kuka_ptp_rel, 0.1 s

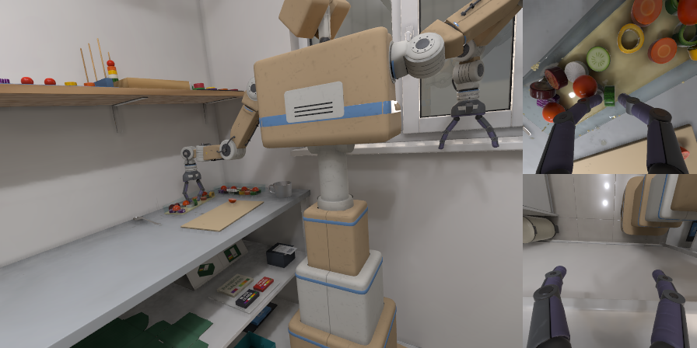R joints -31 129 13 138 -50 6 66, 248 -381 227, 0 0 -100, 0 100 0, 126, tips 0 -74 146, 0 74 147. L joints -4 32 88 63 29 -94 43, -35 727 41, -5 2 -100, 94 -34 -6, 22, tips 0 20 146, 0 -19 147. Torso joints 656. Base. Camera -919 -366 381, 79 59 -18, 57 -81 -12

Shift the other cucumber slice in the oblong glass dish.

L: GRIP(13.9)
L: SET_thumb({thumb_x 0.0, thumb_y -2.1, thumb_z 0.0})
L: SET_index({index_x 0.0, index_y 2.5, index_z 0.0})
